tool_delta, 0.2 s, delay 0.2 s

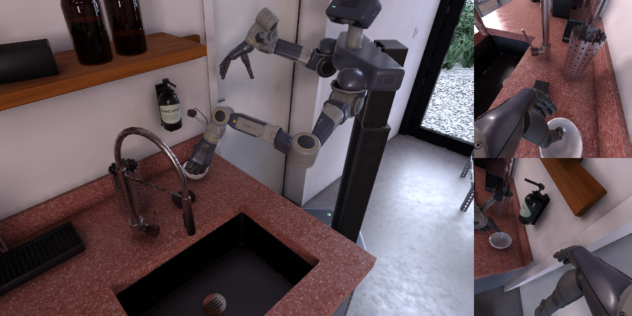R -6 442 1221, 0 100 0, -100 0 5, 96, tips 15 -12 123, 21 106 124, 4 106 125, -13 107 122, -28 104 102. L -189 686 960, -43 79 44, 29 -35 89, 32, tips 15 -23 124, 21 -70 125, 4 -70 125, -12 -71 122, -28 -73 109. Camera 1705, -1 57 82, 100 2 0

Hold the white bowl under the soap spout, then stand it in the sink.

R500500500500500500500 L502500505500500501501t500500500i500500500m500500500r500500500l500500500
